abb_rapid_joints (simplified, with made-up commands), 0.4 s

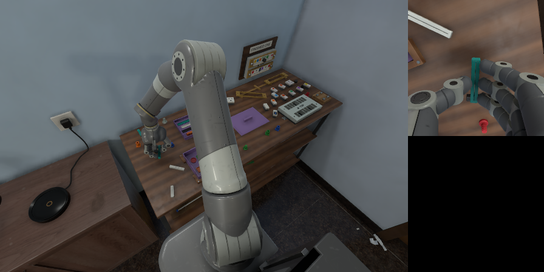R joints 21 42 26 105 -38 44 -57, 601 1 68, 1 2 -100, 42 91 3, 9, tips 0 -19 175, 30 13 178, 0 13 178, -30 13 178. Torso joints 818. Base. Camera 4 114 843, 54 -36 -76, -55 -83 0
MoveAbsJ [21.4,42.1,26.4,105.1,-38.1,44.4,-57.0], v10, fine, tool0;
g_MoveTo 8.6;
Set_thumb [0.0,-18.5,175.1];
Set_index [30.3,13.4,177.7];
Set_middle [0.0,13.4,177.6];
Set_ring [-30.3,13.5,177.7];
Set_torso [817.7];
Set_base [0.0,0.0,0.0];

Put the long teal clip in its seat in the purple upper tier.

MoveAbsJ [26.5,43.8,24.1,96.5,-31.8,47.9,-52.0], v300, fine, tool0;
g_MoveTo 0.0;
Set_thumb [0.0,-9.8,172.0];
Set_index [30.3,9.7,175.9];
Set_middle [0.0,9.9,176.2];
Set_ring [-30.3,9.5,175.8];
